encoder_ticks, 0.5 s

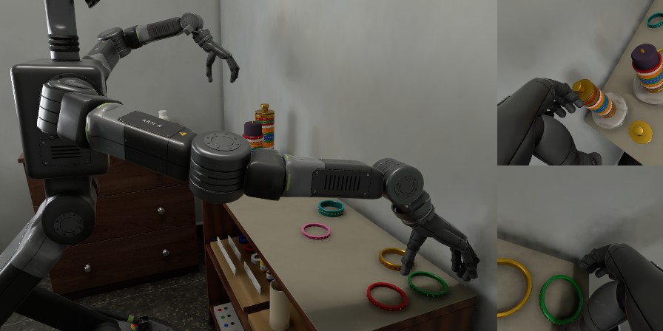R joints 75 46 -71 36 -108 46 -171, 655 -541 43, 0 0 -100, 95 -31 0, 89, tips 15 -5 124, 21 98 126, 4 99 126, -13 99 122, -28 99 105. L joints 145 65 -124 96 113 -65 -4, 485 330 332, 0 0 -100, -86 51 0, 67, tips 15 -6 124, 21 -88 125, 4 -88 125, -13 -88 121, -27 -90 108. Torso joints 270. Base. Camera 119 -982 475, 32 89 -34, 94 -34 -1
2903,2569,1245,2456,822,2577,103,89,15,-5,124,21,98,126,4,99,126,-13,99,122,-28,99,105,3697,2792,636,3145,3338,1311,2006,67,15,-6,124,21,-88,125,4,-88,125,-13,-88,121,-27,-90,108,270,0,0,2048

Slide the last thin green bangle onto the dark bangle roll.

2908,2549,1124,2407,932,2507,86,71,15,4,125,21,93,126,4,92,126,-13,89,122,-28,89,109,3695,2792,635,3146,3338,1313,2006,67,15,-6,124,22,-88,125,4,-88,125,-13,-88,121,-27,-90,108,271,0,0,2048
